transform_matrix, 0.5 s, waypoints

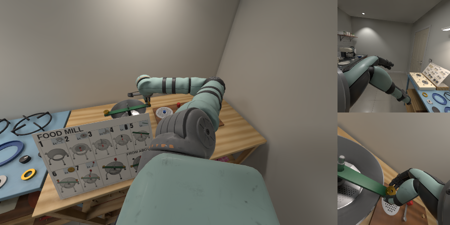R 232 -624 167, 0 0 -100, 24 -97 0, 25, tips 13 18 104, 18 56 106, 3 56 106. L 390 249 585, 70 -47 -54, -67 -69 -27, 81, tips 13 10 103, 18 -89 104, 3 -89 105. Base. Head -80 43. Camera 21 -82 631, 10 -72 -69, -98 -17 3
right matrix: 0.971 0.238 0.002 0.232 0.238 -0.971 0.005 -0.624 0.003 -0.004 -1.000 0.167; gripper: 0.025; thumb: 0.013 0.018 0.104; index: 0.018 0.056 0.106; middle: 0.003 0.056 0.106
left matrix: 0.246 -0.675 0.696 0.390 -0.557 -0.686 -0.468 0.249 0.793 -0.272 -0.545 0.585; gripper: 0.081; thumb: 0.013 0.010 0.103; index: 0.018 -0.089 0.104; middle: 0.003 -0.089 0.105
base: 0.000 0.000 0.000
head: -1.397 0.754

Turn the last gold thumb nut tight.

right matrix: 0.287 0.958 -0.003 0.231 0.958 -0.287 0.007 -0.623 0.006 -0.005 -1.000 0.167; gripper: 0.033; thumb: 0.013 0.016 0.104; index: 0.017 0.063 0.105; middle: 0.003 0.063 0.105
left matrix: 0.246 -0.675 0.696 0.388 -0.557 -0.686 -0.468 0.249 0.793 -0.273 -0.545 0.586
